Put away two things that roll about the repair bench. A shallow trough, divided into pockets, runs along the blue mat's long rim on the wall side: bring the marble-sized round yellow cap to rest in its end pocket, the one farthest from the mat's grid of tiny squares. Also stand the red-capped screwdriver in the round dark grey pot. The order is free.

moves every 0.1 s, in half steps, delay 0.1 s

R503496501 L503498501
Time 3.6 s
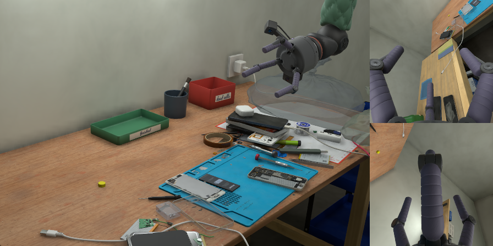C521 R543572507423522440554470421102e602472535 L610573384413518546550538578102e699484369

R493502499506500499500
R479510497514498497500
R462520494526498494500
R447530493536496491500
R437536489541496489500
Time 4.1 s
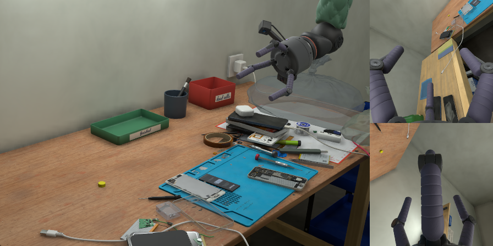C521 R538574506424529441554477419102e602472534 L610573384413518546550538578102e699484369

R431540487546496489500
R429540488547496488500
R431542487547496488500
R434542488547496488500
R433544486547496488460
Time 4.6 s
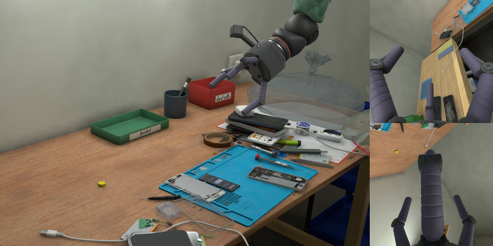C521 R523583503430553452556499417102e599470529 L610573384413518546550538578102e699484369

R434544488548498489460
R434544488548498489460
R434546488547496488500
R435546490547496488460
R446538491541496489473
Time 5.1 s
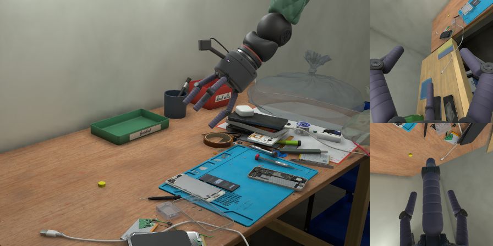C521 R509594501436571472559522422066e592473523 L610573384413518546550538578102e700483369

R465526493530498492500
R479514495519498497500
R484508499513500500500 L504496500
R485508501513500498500e525544479
R484508499513500498500e539556476
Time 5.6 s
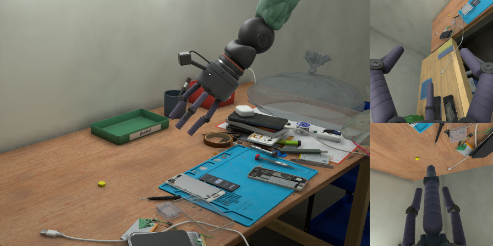C521 R501599499439578485561534429049e590481518 L610573384413518546550538578102e700483369

R483508497511498499500e548574470
R486508498511498499500e560586468
R486512498513498500500e557598465
R479520499521498501500e539596465
R470528499526496503500e509584469
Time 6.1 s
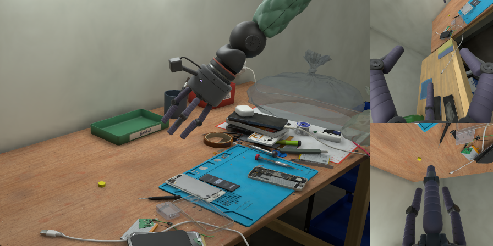C521 R497602498441580491563539433049e599495512 L610573384413518546550538578102e700483369

R460532500529496505500e487568473
R455534500531494509500e471556477
R453532501530494512500e467552478
R453536499532492515500e464556477
R446540500536492518500e464570473
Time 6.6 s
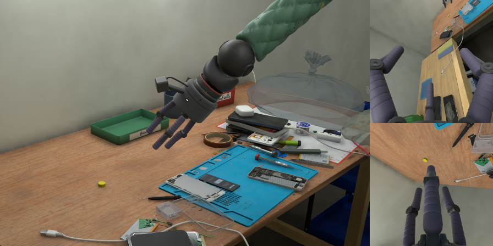C521 R489610498437578506563555445049e597509506 L610573384413518546550538578102e700483369

R441548502541490520500e463586469
R439552503544490521500e462594468
R440554505541488520500e457592472
R441556507538490519500e450588476
R445552510532492515500e448578481
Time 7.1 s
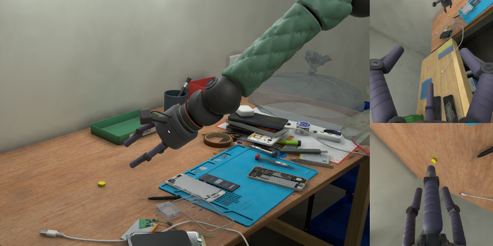C521 R475621499426563523557577471049e587528500 L610573384413518546550538578102e700483369

R453548512524494513500e447564488
R467536510515496508500
R483522506
hold
hold
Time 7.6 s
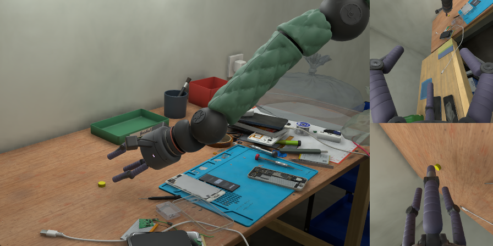C521 R467629501422556528553583481049e580537498 L610573384413518546550538578102e700483369

R503496501
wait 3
R503494501
R504492500
hold
hold
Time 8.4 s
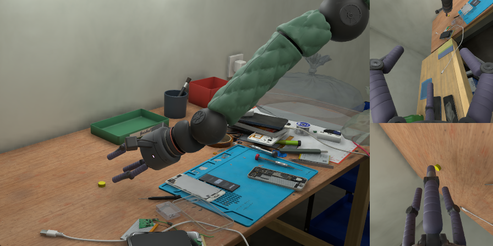C521 R467629501422556528553583481049e580537498 L610573384413518546550538578102e700483369

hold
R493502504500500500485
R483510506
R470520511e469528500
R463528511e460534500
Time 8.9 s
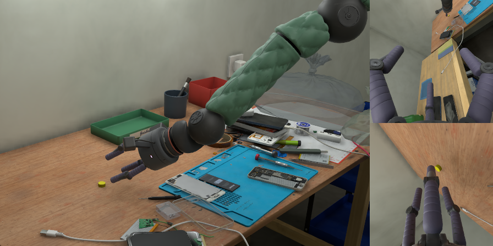C521 R465631502422556528553583481040e578539498 L610573384413518546550538578102e700483369

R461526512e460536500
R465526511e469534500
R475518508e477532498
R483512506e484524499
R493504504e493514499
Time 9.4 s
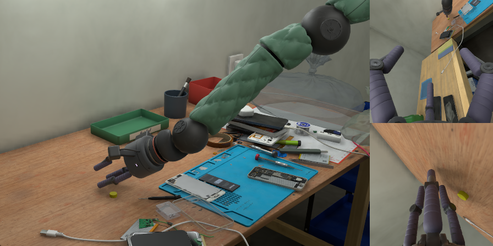C521 R458636504422556528553583481034e572545499 L610573384413518546550538578102e700483369

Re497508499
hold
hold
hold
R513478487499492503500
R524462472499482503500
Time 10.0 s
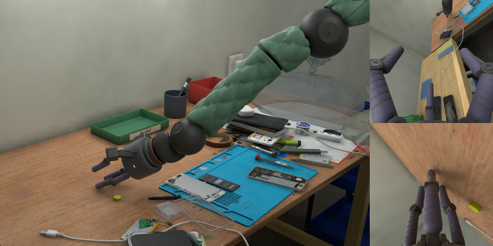C521 R457637504422556527553583481034e572546499 L610573384413518546550538578102e700483369

R545450451499472503500e537448506
R558458438500468500500e543442506
R560480432500470500500
R550504439500474500500
R530524456e508506494
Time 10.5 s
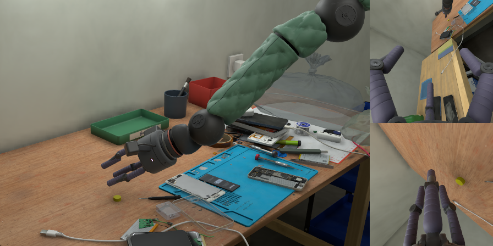C521 R465630495418555514555583490034e579537500 L610573384413518547550538578102e700483369

R512532474500490500500
R501530488
R498524496
R498512501
R500504500
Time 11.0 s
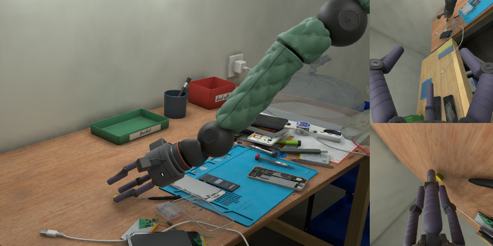C521 R468636489417556507555583495034e579541499 L610573384413518546550538578102e700483369

hold
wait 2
R503498501
R503502501499500498480
hold
hold
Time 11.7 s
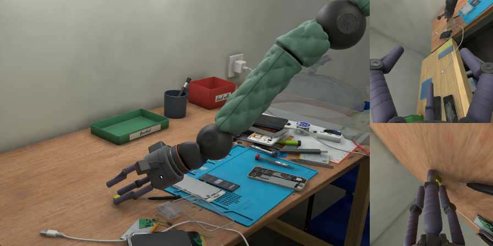C521 R468637489417556507556583495034e579541498 L610573384413518546550538578102e700483369

hold
hold
hold
hold
R503496501500500500504
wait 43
R503486501
R504474503
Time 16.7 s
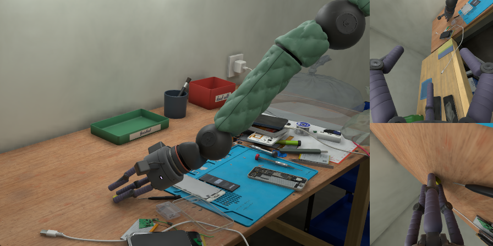C521 R468638489418556507556583494020e579542499 L610573384413518546550538578102e700483369

R505454506
R512440510
R514438511
R514444511
R510462506
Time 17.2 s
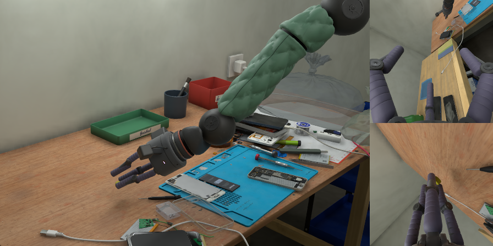C521 R470629490418556507556583494020e581534500 L610573384413518547550538578102e700483369

R504478504
hold
hold
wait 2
R520492519501506502500e501484506
R542486540501514502500e504464513
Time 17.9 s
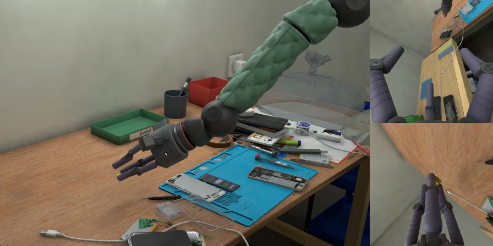C521 R470625491418556507556583494020e582530501 L610573384413518546550538578102e700483369

R569480566500522500500e512444523
R584478584500528500500e516438528
R594480596502532499500e515436530
R601484600502532499500e518442531
R602486603502534499500e518444531
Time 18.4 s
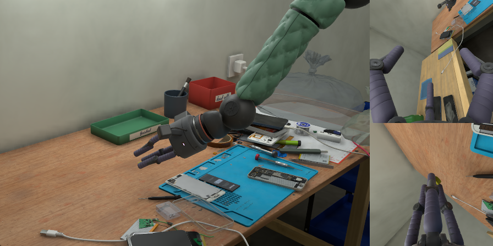C521 R483623503419556519554583487020e585520505 L610573384413518547550538578102e700483369

R602486603500534500500e520452530
R602490603500534500500
R602494603500534500500e519470529
R604498602502534499500e516474528
R604500602502534499500
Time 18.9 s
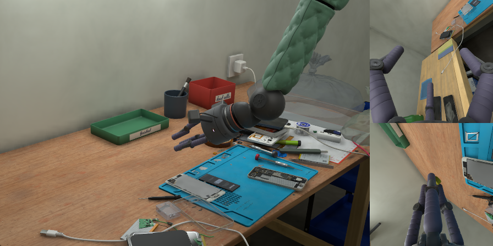C521 R504621525426556537550583474020e590510512 L610573384413518547550538578102e700483369

R602504603502534499500
R603510601500534500500e514492529
R603516601500534500500e504500531
R600520598500532500500
R592526591502528499500
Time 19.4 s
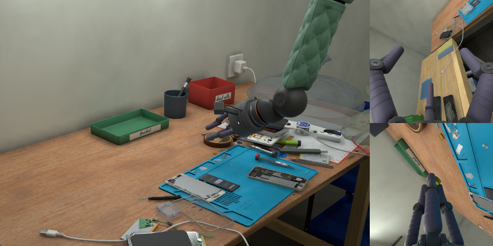C521 R525623546437556553543583463020e594506518 L610573384413518547550538578102e699484369

R583532582502522499500
R568534565502516499500
R551528549
R532518529e497516517
hold
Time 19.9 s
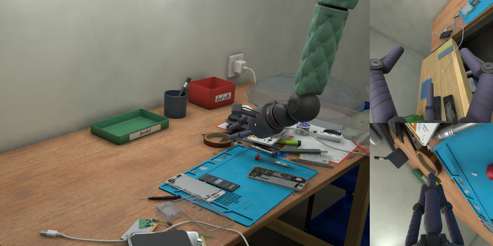C521 R540629562446556562537583458020e596510524 L610573384413518546550538578102e699483369

hold
hold
hold
R502508499
R502518499498500501500
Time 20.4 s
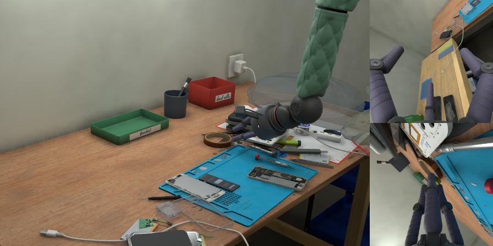C521 R542630563446556563537583458020e595511526 L610573384413518546550538578102e700483369

R502530499
R502532499
R502530499
R502522499498500501510
R502510499498500501507
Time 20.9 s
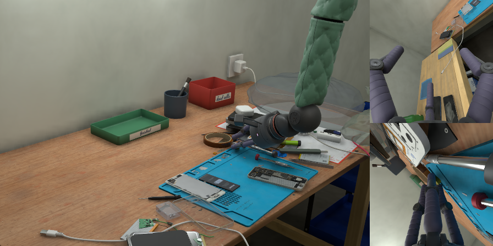C521 R542637563446556562537583457020e593517526 L610573384413518546550538578102e700483369

hold
hold
hold
hold
hold
